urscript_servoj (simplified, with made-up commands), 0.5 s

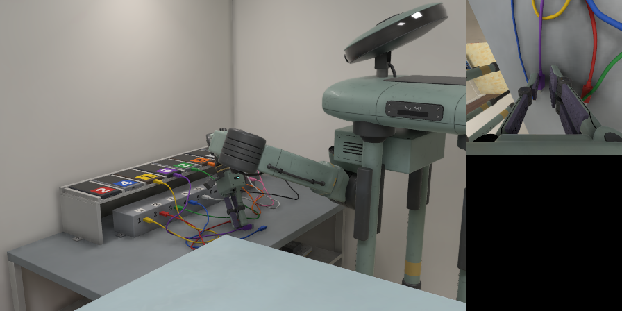R joints -76 113 89 119 -124 -105 62, 517 130 27, -46 11 -88, 86 -21 -47, 18. Torso joints 587. Base. Camera -457 1178 570, 67 -70 -23, -73 -69 -2
servoj([-1.3255, 1.9735, 1.5604, 2.0796, -2.1568, -1.8240, 1.0846])
rq_move(217)
set_torso([0.587])
set_base([0.000, 0.000, 0.0000])

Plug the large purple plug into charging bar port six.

servoj([-1.3444, 1.9841, 1.5632, 2.0997, -2.1600, -1.8094, 1.0898])
rq_move(218)
set_base([0.000, 0.000, -0.0001])
